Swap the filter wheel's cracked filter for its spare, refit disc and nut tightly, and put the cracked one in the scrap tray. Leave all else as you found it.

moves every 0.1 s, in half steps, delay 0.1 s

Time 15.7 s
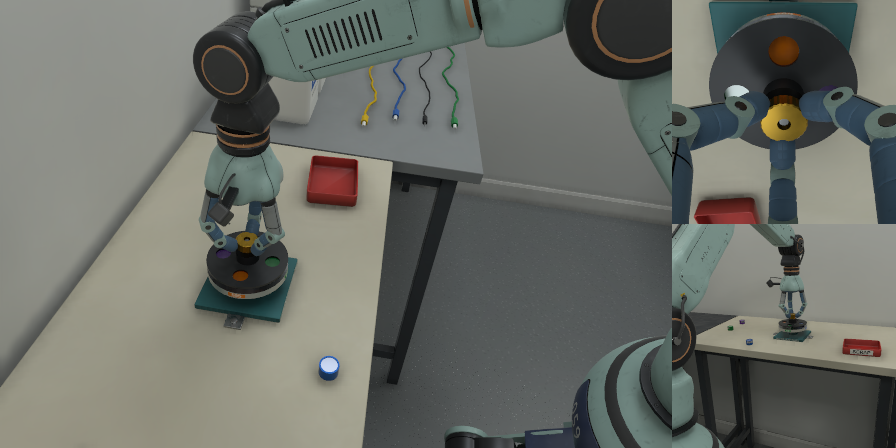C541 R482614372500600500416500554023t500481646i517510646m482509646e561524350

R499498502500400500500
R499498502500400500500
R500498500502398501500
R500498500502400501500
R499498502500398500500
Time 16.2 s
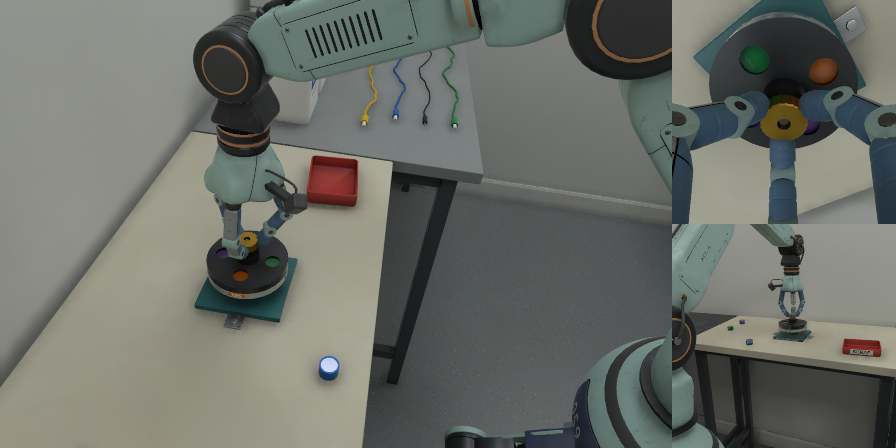C541 R482614372500600500407500462023t500481646i517510646m482509646e561524350

R497498500501400498500
R498498499503400500500
R498498499502398501500
R498498499500398500500
R498498499500398500500
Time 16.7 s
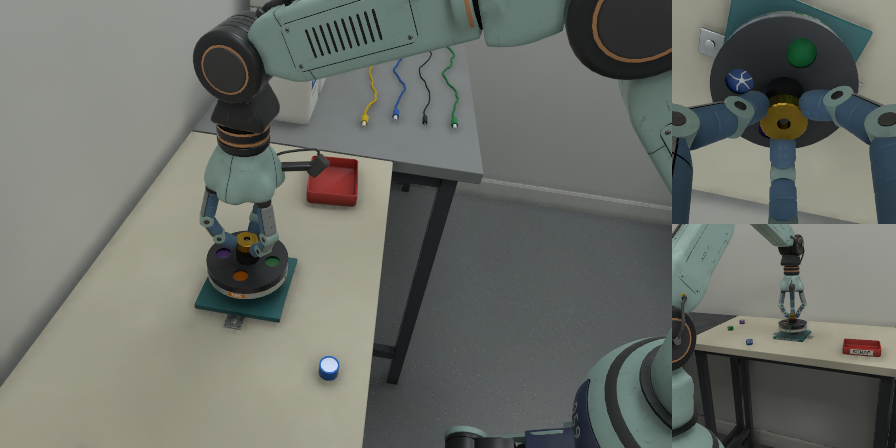C541 R482614373500600500478500403023t500481646i517510646m483509646e561524350

R498498499500400500500
R498498499502400501500
R498498499502398501500
R498498499500398500500
R498498499500406500500
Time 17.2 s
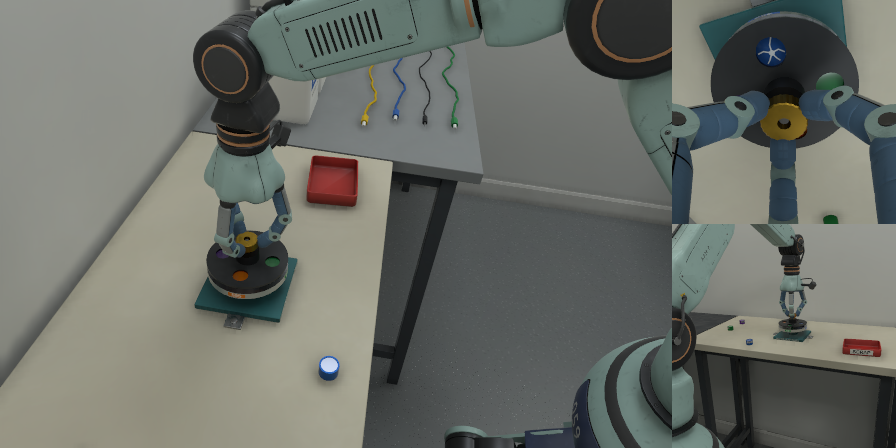C541 R482614373500600500566500425023t500481646i517510646m483509646e561524350

R500498497500440500500
R500498497500480500500
hold
hold
R500498497500502500500t500507497i490494496m509495496
R500498497500504500500t500501500i499500500m501500500
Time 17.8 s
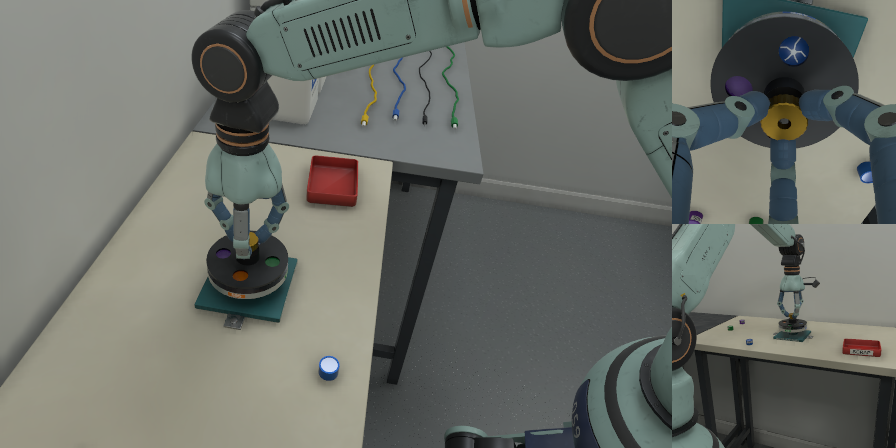C541 R482614373500600500588500453023t500481646i517510646m483509646e561524350

R501498498500508500500t500498500i502501500m498501500
R500500500500512500500t500496500i503502500m497502500
R500500500500524500500i502501499
R500500500500538500500
R500500500500558500500t500499500i501501500m498501500
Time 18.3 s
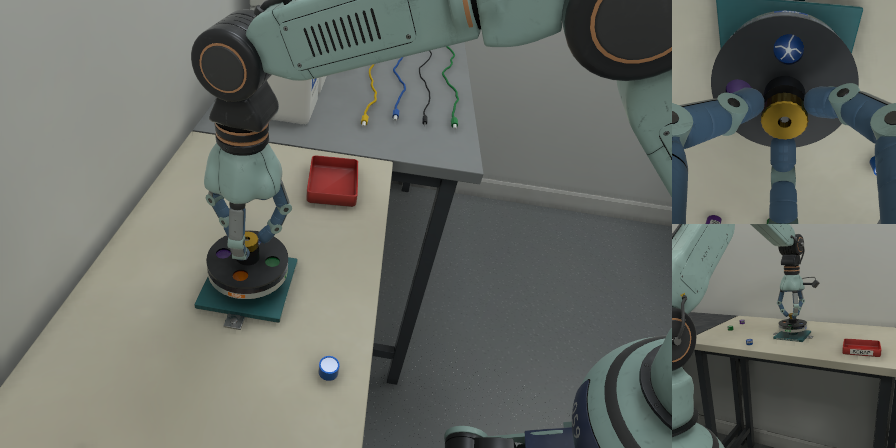C541 R482614372500600500581500441031t500477646i521512646m480511646e561524350

R500500500500576500500t500499500
R500500500500590500500t500498500m499501500
R500500500499598502500i501501500m499501500
R500500500499600502500
R500500500500602500500
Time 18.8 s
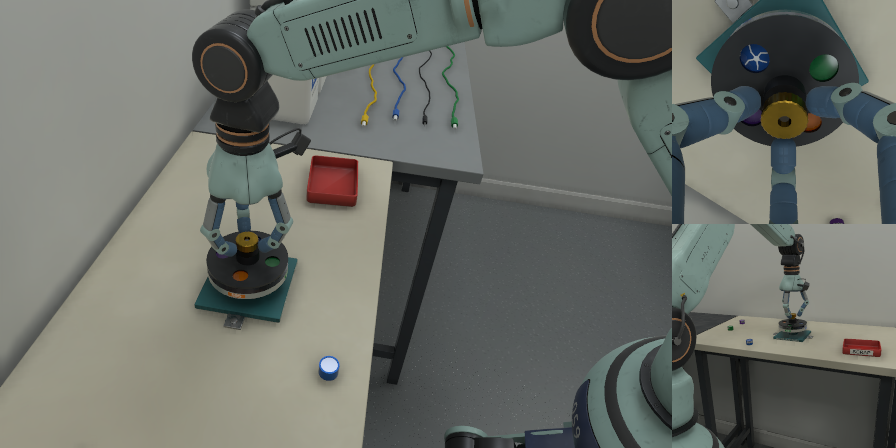C541 R482614373500600500515500401034t500474646i522513646m478512646e561524350

R500500500498600499500
R500500500498602499500
R500500500500600500500
R500502500500600500500
R500500500499600502500
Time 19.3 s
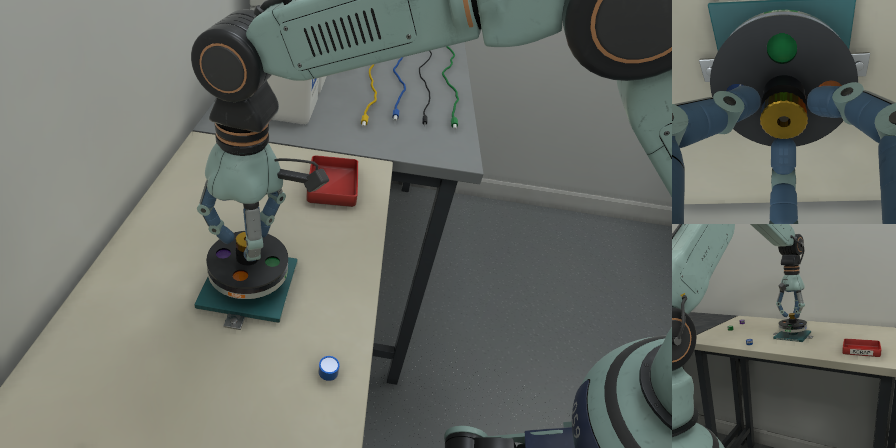C541 R482614372500600500429500430035t500474646i522513646m478513646e561524350

R500500500499602502500
R500500500500602500500
R500500500500600500500
R500500500499600502500
R500500500497600500500
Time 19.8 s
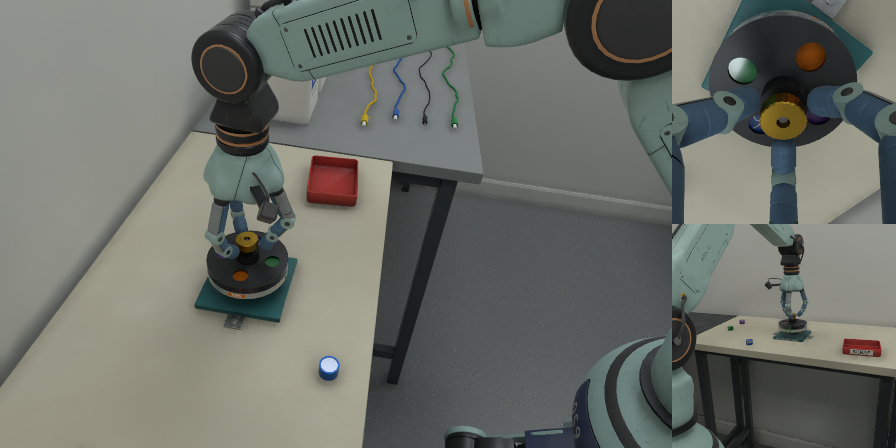C541 R482614372500600500402500518035t500474646i522513646m478513646e561524350

R500500500498600499500
R500500500500600500500
R500500500500600500500
R500500500499602502500
R500500500499602502500
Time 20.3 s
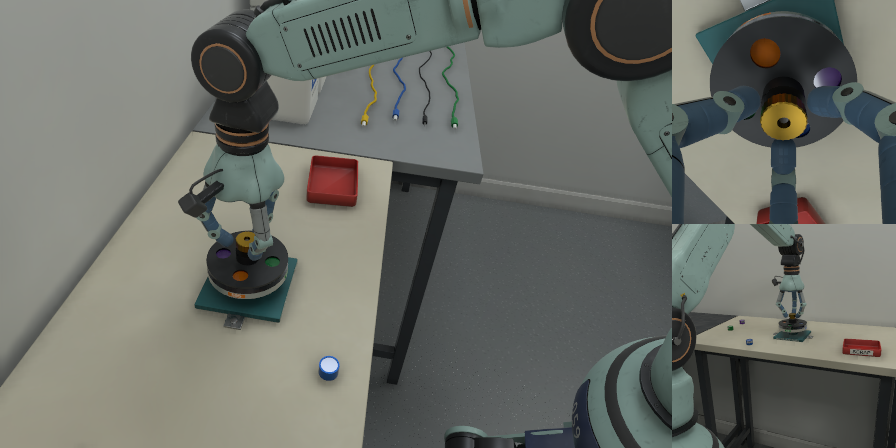C541 R482614372500600500458500591035t500474646i522513646m478513646e561524350

R500500500500600500500
R500500500500602500500
R500500500500600500500
R500500500499600502500
R500500500499602502500
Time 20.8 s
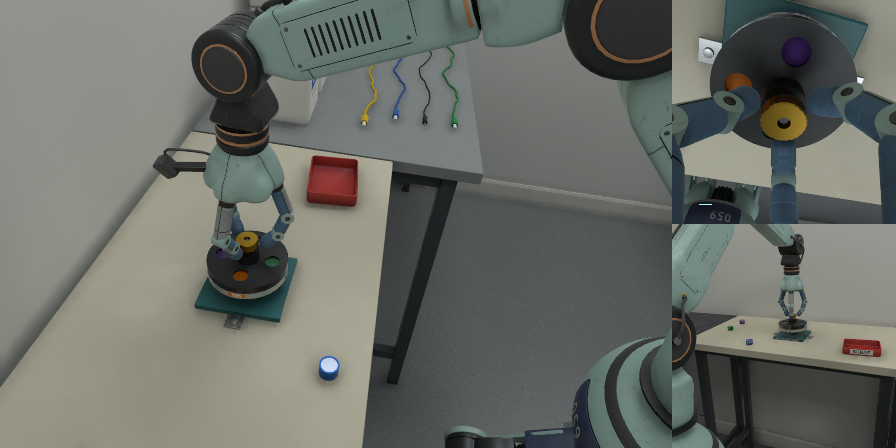C541 R482614373500600500549500587035t500474646i522513646m478513646e561524350

R500500500500602500500
R500500500498600499500
R500500500498600499500
R500500500500594500500
R501500498500558500500
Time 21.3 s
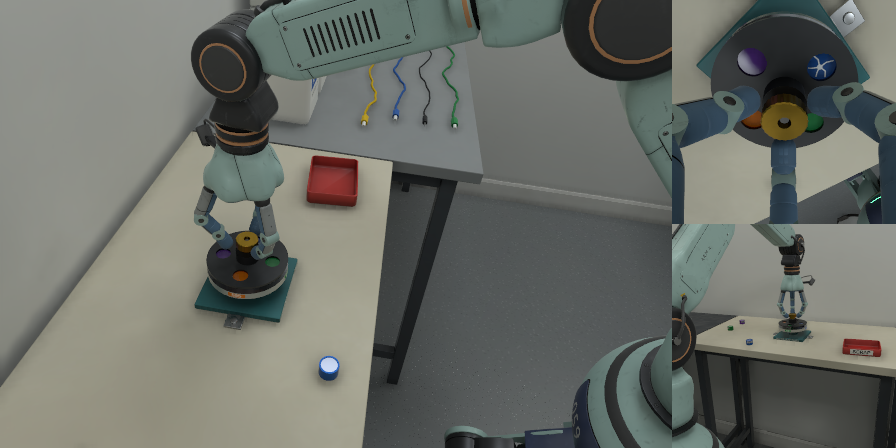C541 R482614373500600500599500510035t500474646i522513646m478513646e561524350

R501500498500520500500
hold
hold
Rt500504500i497498500m504498500
R499500502500498500500
Rt500504500
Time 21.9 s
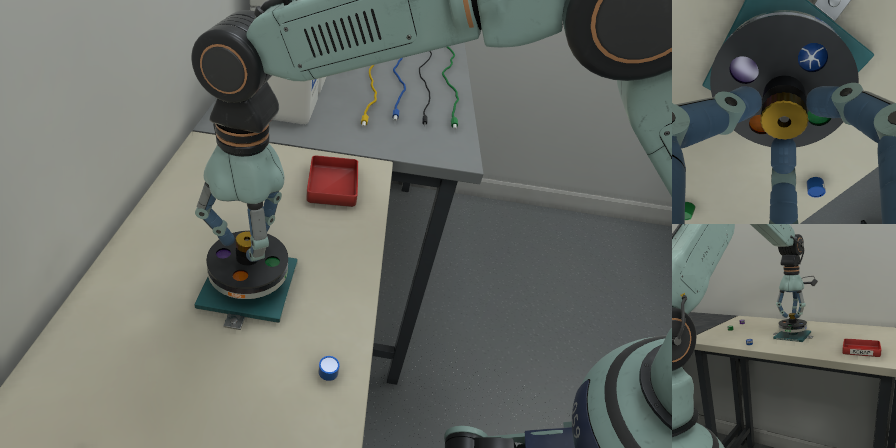C541 R482614372500600500600500493032t500476646i521512646m479512646e561524350

R500500500500496500500t500504500i497498500m504498500
R500500500500494500500t500504500i497498500m500501500
R500500500500490500500t500501500i497498500
R500500500500476500500t500504498i494496497m508496497
R500500500500462500500t500509496i488493494m515491493
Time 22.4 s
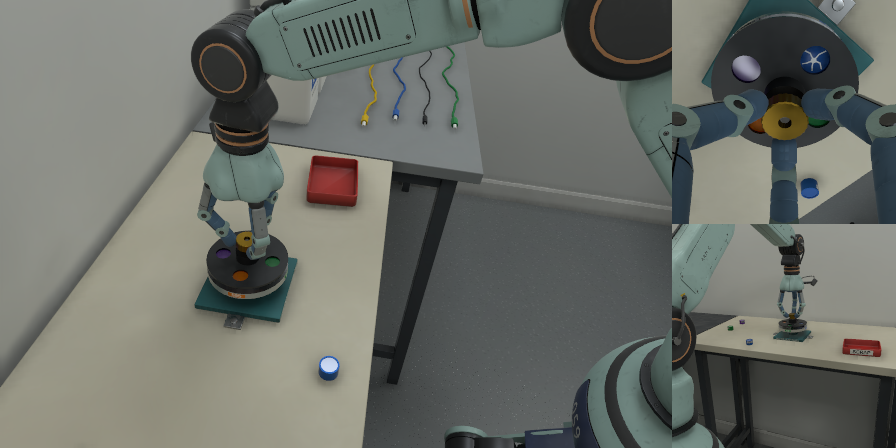C541 R482614373500600500600500500027t500480647i518511647m480512647e561524350

R500500500502442501500t500509496i489493494m513492494
R500500500502424501500t500510495i488492493m513492493
R500498500500412500500i489491494
R500498500500404500500t500511495i488490493m514492493
R500498500500398500500
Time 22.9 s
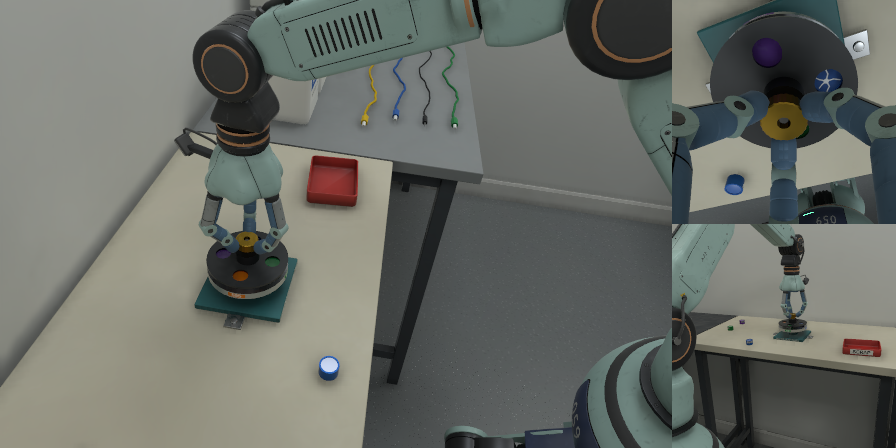C541 R482614373500600500578500562023t500481646i516511646m482510646e561524350

R498498499501400498500t500512495i487489492m516491492
R498498499501398498500t500514493i485488490m518490490
R500498500500398500500t500515493i484487490m519489490
R500498500500398500500
R500498500502400501500
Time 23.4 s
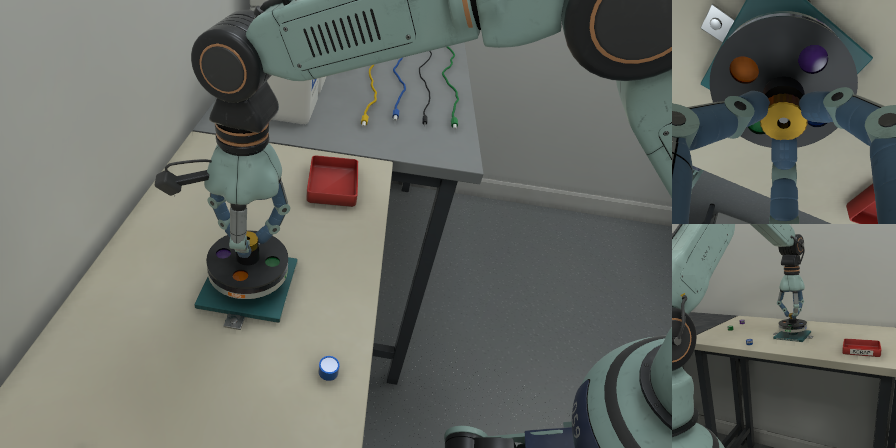C541 R482614373500600500495500600023t500481646i516510645m483510646e561524350

R498498499502400501500
R500498500500398500500
R500498500500398500500
R500498500500400500500
R500498500501400498500
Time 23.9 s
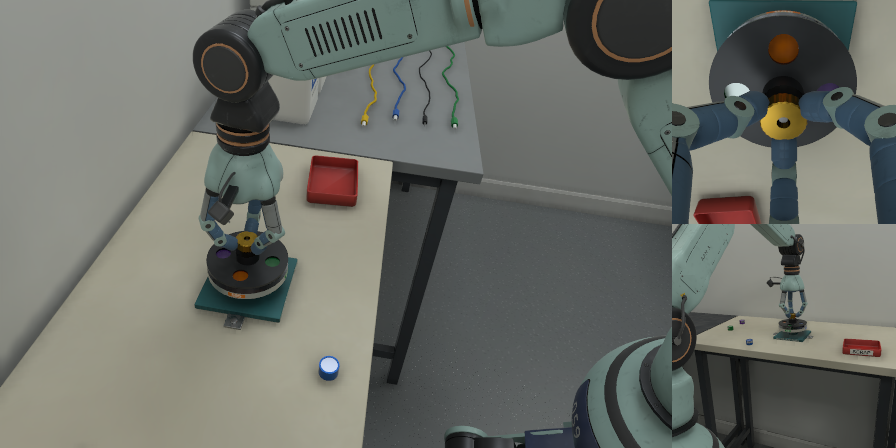C541 R482614373500600500415500553023t500481646i516510645m483510646e561524350

R500498500501400498500
R500498500500398500500
R500498500500398500500
R500498500502398501500
R500498500502398501500i485486490m517489490
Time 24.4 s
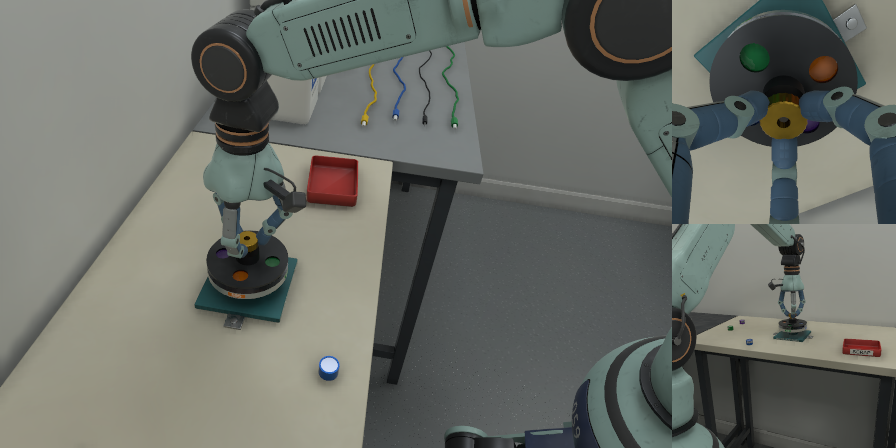C541 R482614373500600500407500462023t500481646i517510645m483510646e561524350

R500498500500398500500
R500498500501400498500
R500498500501398498500
R500498500500400500500
R500498500500398500500
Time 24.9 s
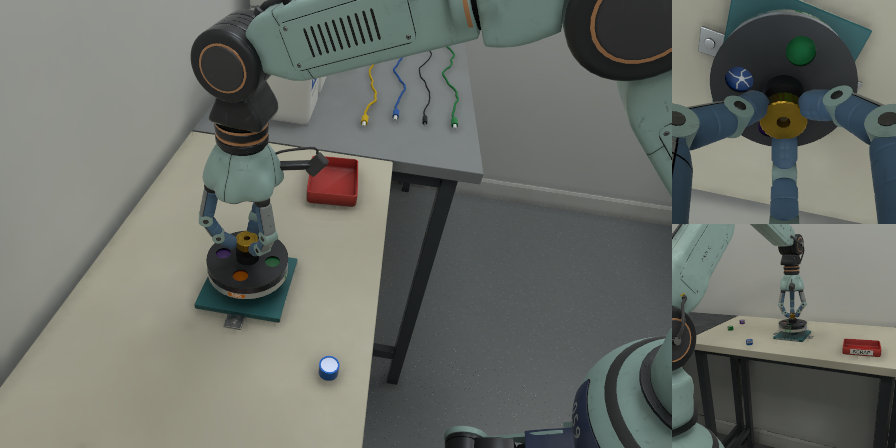C541 R482614372500600500478500402023t500481646i517509645m484510646e561524350

R500498500502400501500
R500498500502400501500
R500498500500400500500
R500498500501398498500
R499498502500406500500
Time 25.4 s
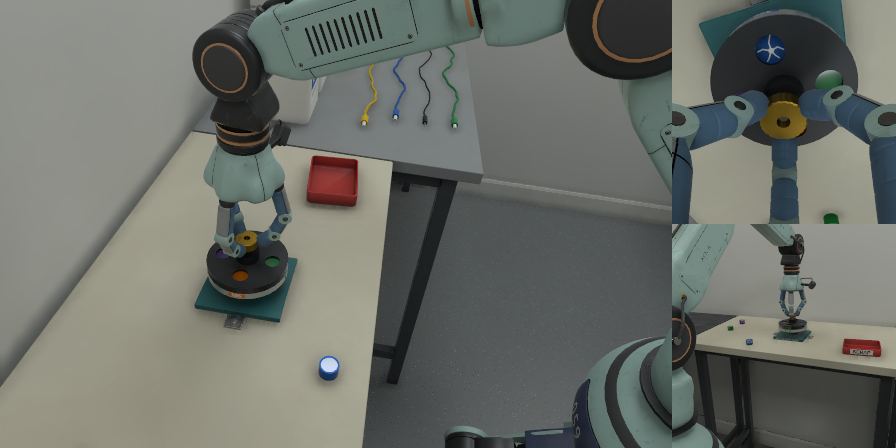C541 R482614372500600500566500425023t500481646i517509645m483510646e561524350

R499498502500440500500
hold
Rm516488490
hold
Rt500512495i488490493m512490493
Rt500504498i496496498m504497498
R500500500500504500500t500499500i501500500m499501500
R500500500500508500500t500497500i503501500m498502500
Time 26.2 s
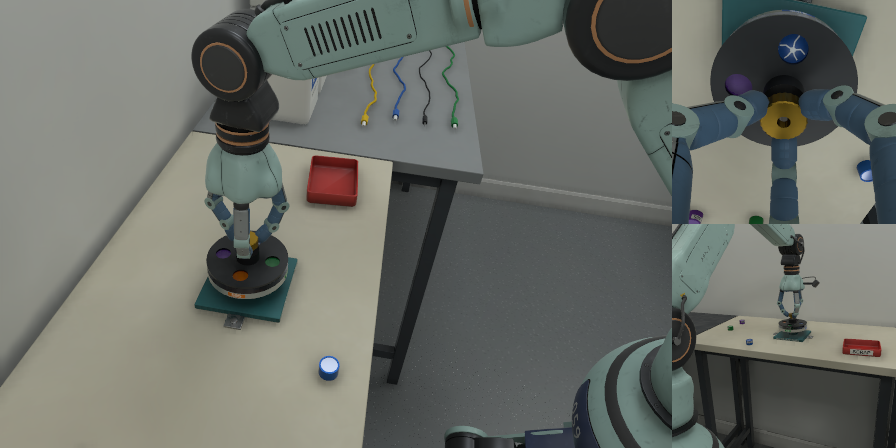C541 R482614372500600500588500453024t500480646i517510646m483510646e561524350

R500500500500512500500t500496500i503502500m497502500
R500500500500524500500
R500500500500538500500i501501500m498501500
R500500500500558500500t500499500i501501500m498500500
R500500500500576500500t500499500m498500500
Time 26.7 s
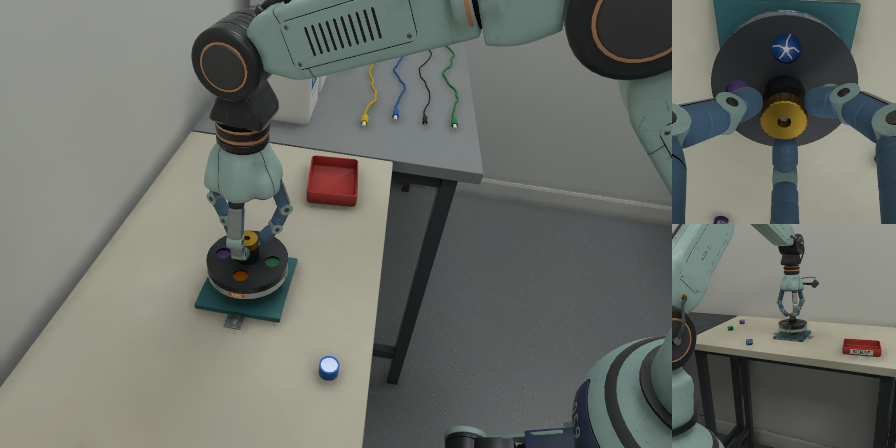C541 R482614372500600500578500437032t500476646i521512646m480513646e561524350

R500500500500590500500i501501500
R500500500500596500500t500499500
R500500500499600502500
R500500500499602502500
R500500500500602500500
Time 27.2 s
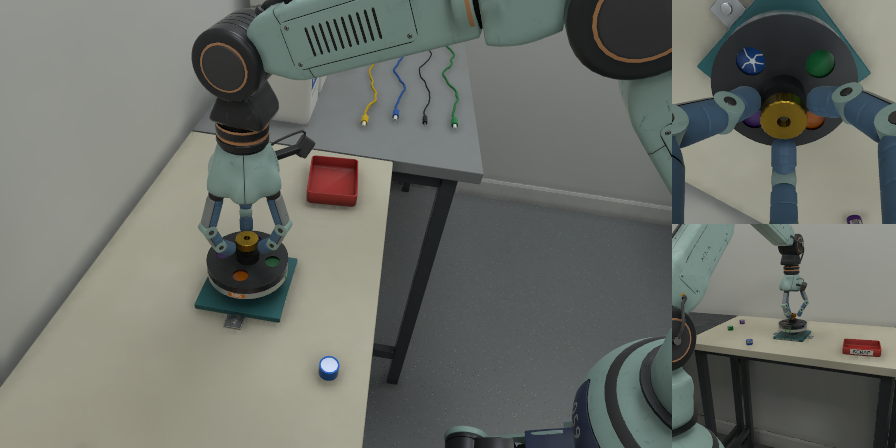C541 R482614372500600500506500400035t500475646i522513646m478513646e561524350

R500500500498602499500
R500500500497600500500
R500500500499602502500
R500500500500598500500
R500500500498600499500
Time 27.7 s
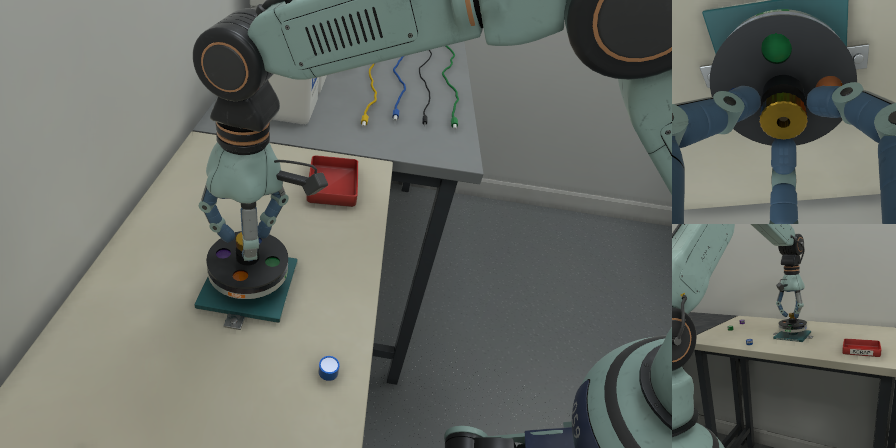C541 R482614372500600500422500438035t500474646i522513646m478513646e561524350

R500500500498600499500
R500500500500600500500
R500500500500602500500
R500500500499600502500
R500500500499602502500
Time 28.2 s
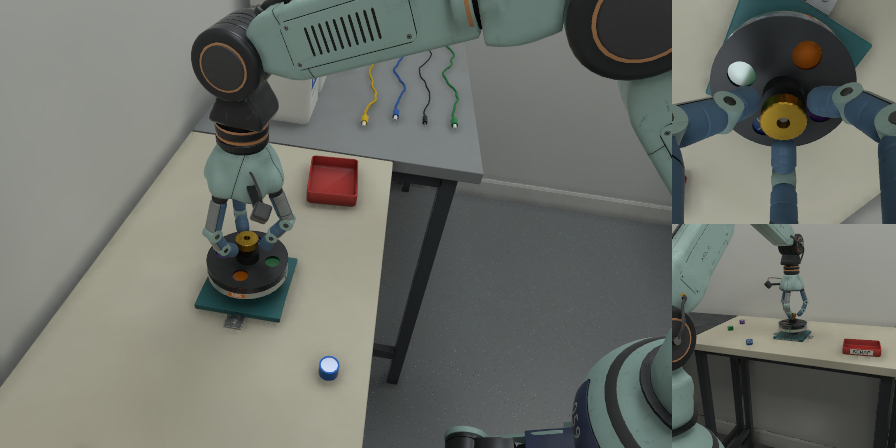C541 R482614372500600500404500527035t500474646i522513646m478513646e561524350

R500500500500602500500
R500500500500602500500
R500500500499600502500
R500500500499600502500
R500500500500600500500
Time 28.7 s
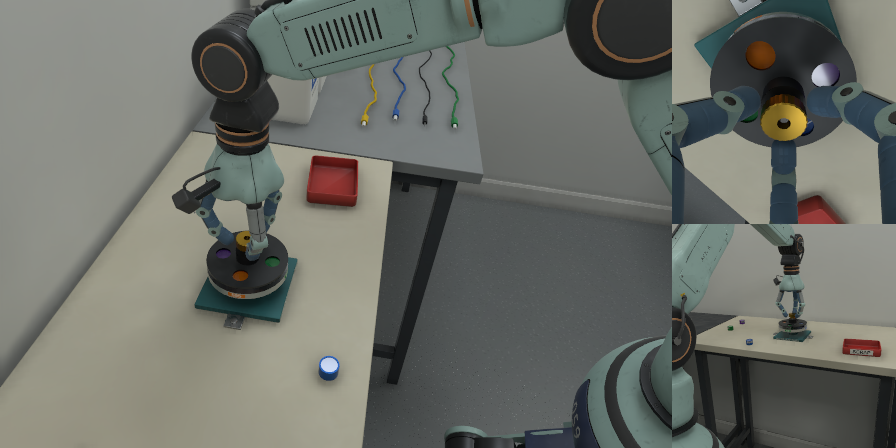C541 R482614372500600500467500594035t500474646i522513646m478513646e561524350

R500500500498602499500
R500500500499602502500
R500500500500600500500
R500500500500600500500
R500500500500602500500
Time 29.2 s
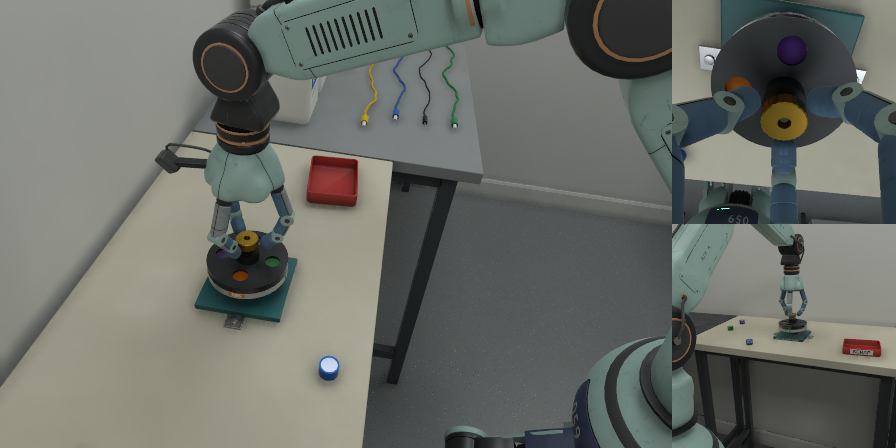C541 R482614372500600500557500582035t500474646i522513646m478513646e561524350

R500500500499600502500
R500500500499600502500
R500500500500594500500
R500500500500560500500
hold
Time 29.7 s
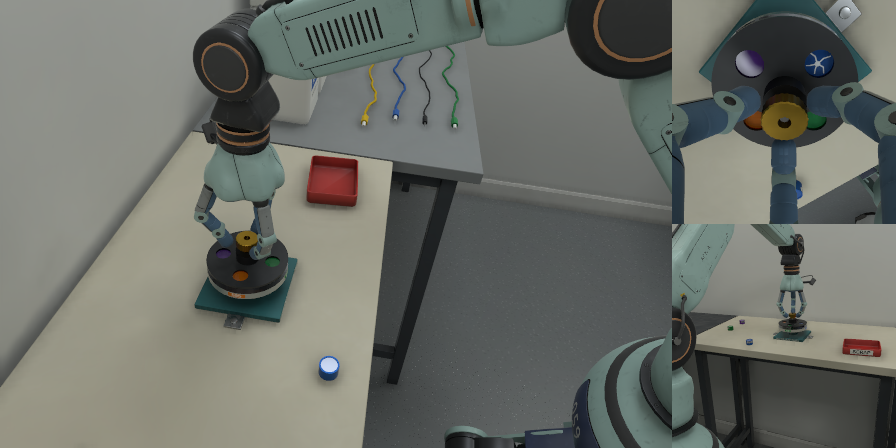C541 R482614372500600500600500502035t500474646i522513646m478513646e561524350

hold
hold
Rt500504500i497498500m504498500
hold
R500500500500498500500t500504500m504498500
R500500500500496500500t500504500i497498500m504498500
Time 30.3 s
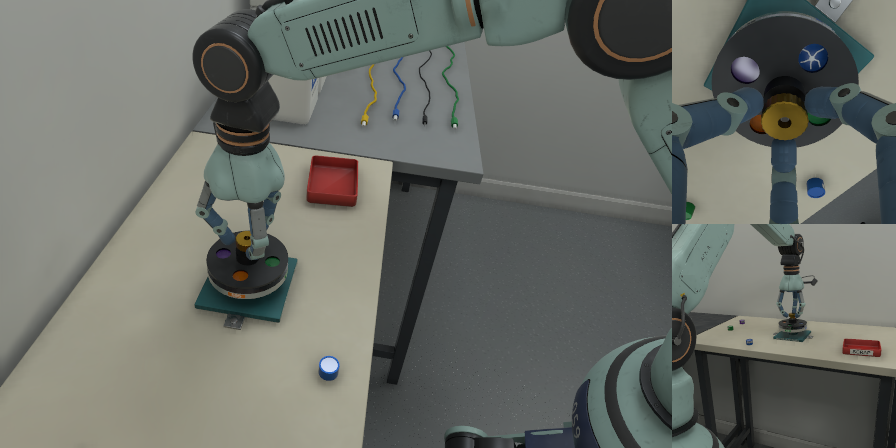C541 R482614372500600500600500493030t500477646i520512646m480511646e561524350

R500500500500494500500t500504500i497498500
R500500500500490500500t500499500i499499500m501500500
R500500500500478500500t500505498i493496497m508496496
R500500500500462500500t500512494i486492492m515491491
R500500500500442500500t500516492i481489489m520489488
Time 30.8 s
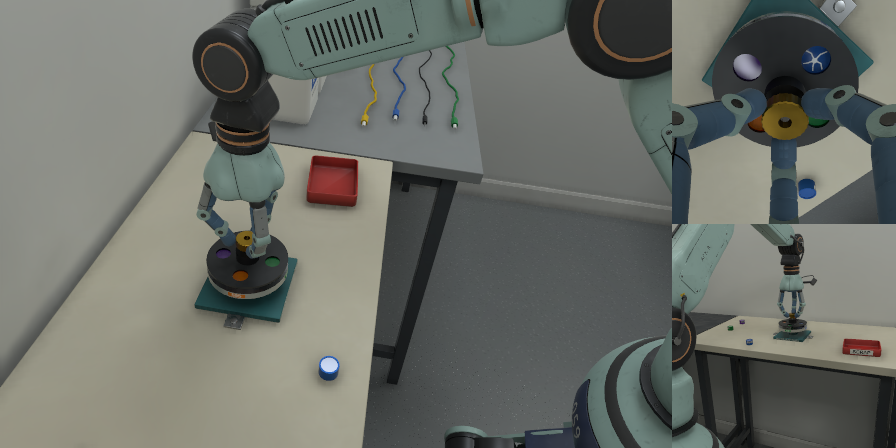C541 R482614372500600500600500503026t500479646i518511646m482510647e561524350

R500498500501424498500t500512494i485490491m517492491
R500498500501410498500t500509496i489491494m514495494
R500498500500404500500t500510496i487490493m516494493
R500498500500398500500i488490493m516495493
R500498500500400500500t500511495i486489492m518493491
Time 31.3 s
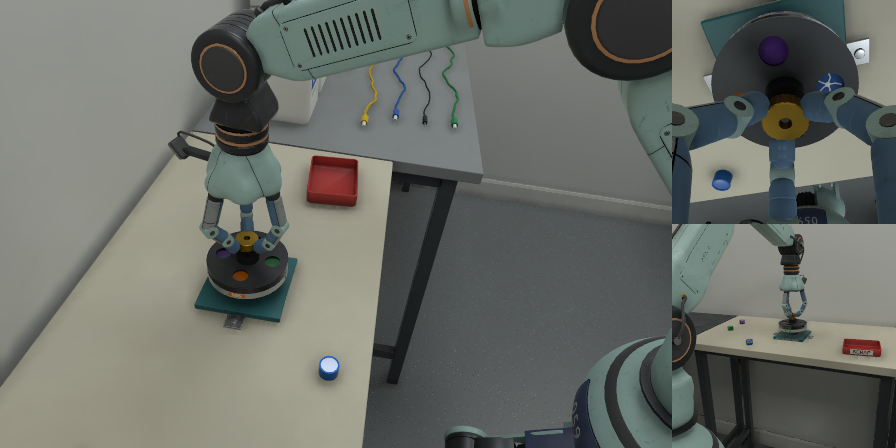C541 R482614372500600500572500570023t500481645i517511646m483509646e561524350

R499498502500400500500t500513494i484488490m519492490
R499498502500400500500t500514493i483488489m520492489
R499498502502398501500
R499498502502398501500i483488490
R497498500500398500500
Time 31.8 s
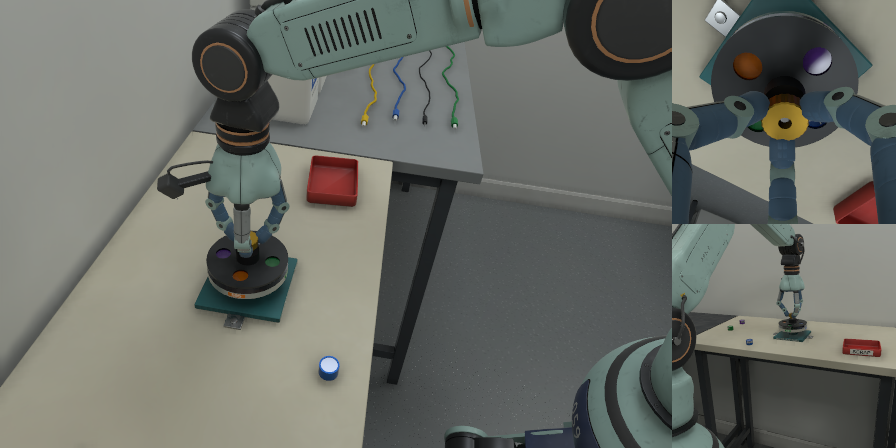C541 R482614372500600500486500599022t500481646i517510645m483508646e561524350

R497498500500400500500
R497498500502400501500
R498498499502398501500
R498498499500398500500
R498498499501398498500i484487490m521493490
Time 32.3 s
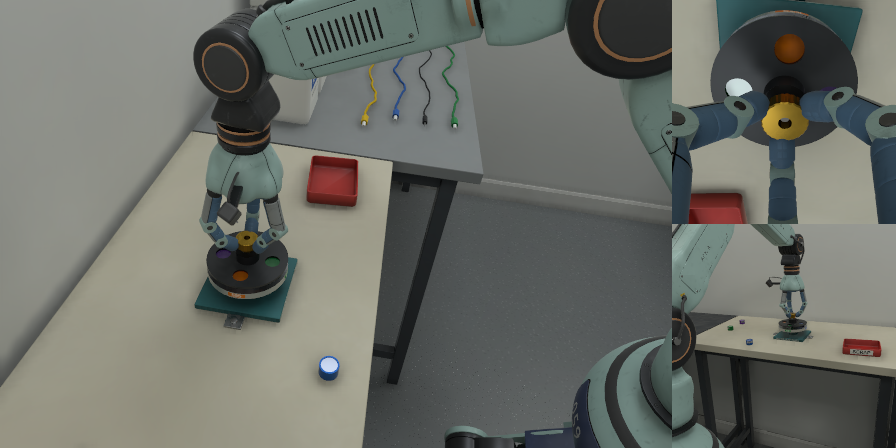C541 R482614373500600500411500545022t500481645i517510645m483508646e561524350

R498498499503398500500
R498498499500398500500
R498498499500398500500
R498498499500400500500
R500498497500400500500
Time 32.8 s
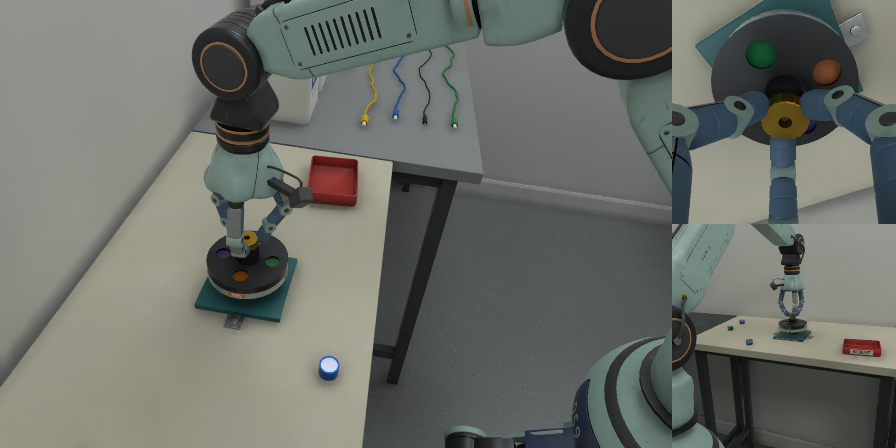C541 R482614373500600500412500453022t500481646i518510646m484509646e561524350

R500498497500400500500
R500498497500400500500
R501498498502400501500
R501498498502398501500
R501498498501400498500
